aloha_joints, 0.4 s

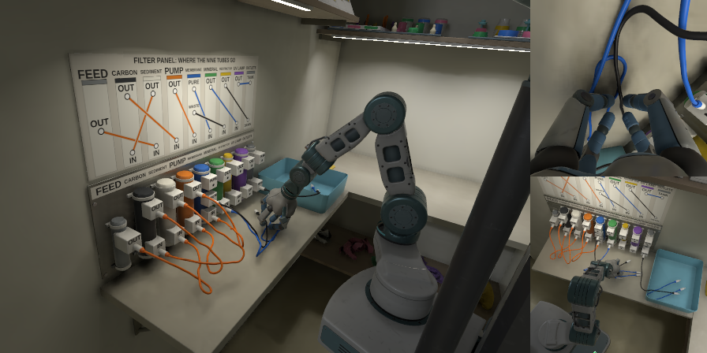R joints 57 -79 15 131 9 7 18, 551 -35 886, 47 2 -88, 88 0 47, 26, tips 0 -22 158, 22 0 158, 0 23 158, -23 0 158. Torso joints 579. Base. Camera -102 664 1472, 64 -65 -40, -68 -72 8
[0.986, -1.371, 0.268, 2.282, 0.163, 0.124, 0.321, 0.16, 0.000, -0.022, 0.158, 0.022, 0.000, 0.158, 0.000, 0.023, 0.158, -0.023, 0.000, 0.158, 0.579, 0.000, 0.000, 0.000]

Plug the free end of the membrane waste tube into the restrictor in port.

[0.986, -1.350, 0.183, 2.254, 0.163, 0.264, 0.280, 0.13, 0.000, -0.019, 0.157, 0.018, 0.000, 0.157, 0.000, 0.019, 0.157, -0.019, 0.000, 0.157, 0.579, 0.000, 0.000, 0.000]
